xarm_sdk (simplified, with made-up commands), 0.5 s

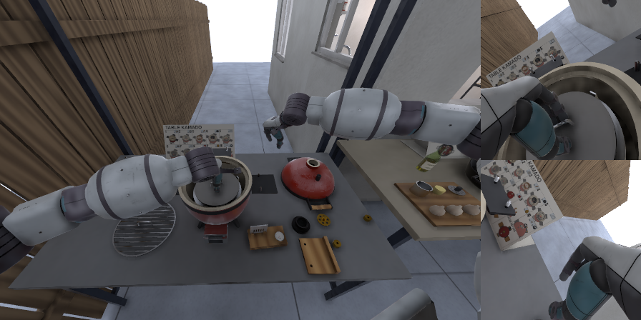R 723 -416 286, 6 -27 -96, 99 15 2, 27, tips 21 25 153, 22 91 155, 9 54 93. L 634 -98 205, 0 0 -100, -97 24 0, 26, tips 21 -34 153, 34 -81 155, 9 -79 155. Base. Head -21 41. Camera 182 -30 733, 70 -27 -66, -36 -93 0
right.set_servo_cartesian([723.4, -415.8, 286.4, 178.8, 15.8, 98.5])
right.set_gripper_position(191)
right.move_thumb(21.0, 25.3, 153.2)
right.move_index(22.1, 90.9, 154.9)
right.move_middle(8.8, 54.1, 92.7)
left.set_servo_cartesian([633.5, -98.1, 204.5, 179.9, -0.1, -103.6])
left.set_gripper_position(183)
left.move_thumb(20.9, -34.4, 153.4)
left.move_index(33.9, -81.4, 154.6)
left.move_middle(8.9, -79.4, 154.5)
base.move(0.0, 0.0, 0.0)
head.move(-21.1, 41.3)

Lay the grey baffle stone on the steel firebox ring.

right.set_servo_cartesian([723.9, -415.8, 286.2, 178.8, 15.8, 98.5])
right.set_gripper_position(193)
right.move_thumb(21.2, 25.0, 153.2)
right.move_index(22.0, 90.9, 154.8)
right.move_middle(8.8, 53.4, 92.2)
left.set_servo_cartesian([634.3, -97.9, 201.9, 180.1, 0.0, -103.6])
left.set_gripper_position(31)
left.move_thumb(22.3, -44.7, 150.9)
left.move_index(33.4, -76.4, 153.7)
left.move_middle(8.9, -75.3, 152.7)
base.move(0.2, 0.0, 0.0)
head.move(-21.0, 41.3)
